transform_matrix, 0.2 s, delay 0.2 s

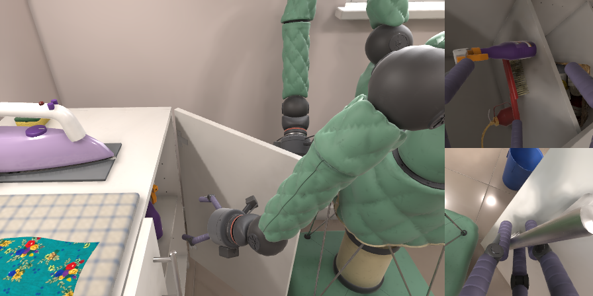R 300 58 663, 8 78 -62, 55 48 68, 19. L 552 133 629, 57 -62 -54, -72 -6 -69, 102. Camera 502 668 1223, -1 -83 -56, -100 2 -1
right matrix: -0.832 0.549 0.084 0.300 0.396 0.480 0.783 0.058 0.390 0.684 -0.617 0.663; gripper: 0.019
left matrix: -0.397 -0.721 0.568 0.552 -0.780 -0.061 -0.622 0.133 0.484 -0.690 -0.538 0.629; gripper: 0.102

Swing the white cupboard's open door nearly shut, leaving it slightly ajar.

right matrix: -0.829 0.554 0.078 0.299 0.396 0.482 0.782 0.058 0.395 0.679 -0.619 0.663; gripper: 0.000
left matrix: -0.387 -0.736 0.555 0.546 -0.767 -0.077 -0.637 0.137 0.512 -0.672 -0.534 0.750
